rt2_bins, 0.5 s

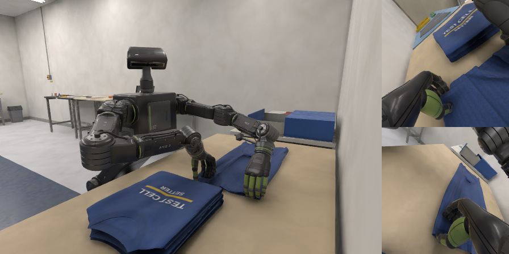R 376 -81 818, -1 0 -100, 0 100 0, 40, tips 15 19 124, 21 74 125, 4 74 125, -13 75 121, -28 77 109. L 589 -80 817, -1 0 -100, 0 100 0, 26, tips 15 -28 124, 21 -69 125, 4 -69 125, -12 -65 121, -28 -67 109. Base. Camera 796 -798 1202, -53 82 -21, 84 54 0

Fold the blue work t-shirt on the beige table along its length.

0 128 131 128 128 128 128 186 128 134 128 128 122 129 128 123 128 128 124 128 128 125 128 127 131 127 128 128 128 254 129 109 122 128 138 126 128 134 126 128 128 128 128 128 128 128 128 128
